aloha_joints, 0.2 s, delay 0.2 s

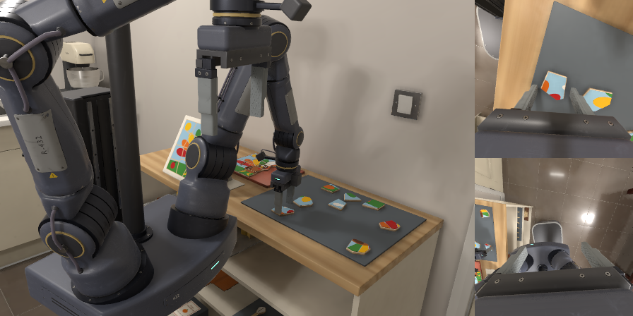R joints -24 11 16 67 -20 115 34, 354 -130 453, 0 0 -100, 0 -100 0, 110. L joints -21 22 -88 136 28 27 93, 185 413 36, 0 0 -100, 1 100 0, 66. Torso joints 534. Base. Camera 644 -571 587, -51 79 -35, 84 55 2
[-0.360, 0.378, -1.532, 2.367, 0.493, 0.479, 1.618, 0.60, -0.424, 0.193, 0.288, 1.166, -0.350, 2.003, 0.600, 1.00, 0.534, 0.000, 0.000, 0.000]

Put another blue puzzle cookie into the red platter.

[-0.356, 0.378, -1.515, 2.372, 0.501, 0.471, 1.619, 0.60, -0.424, 0.193, 0.288, 1.166, -0.349, 2.003, 0.600, 1.00, 0.534, 0.000, 0.000, 0.000]
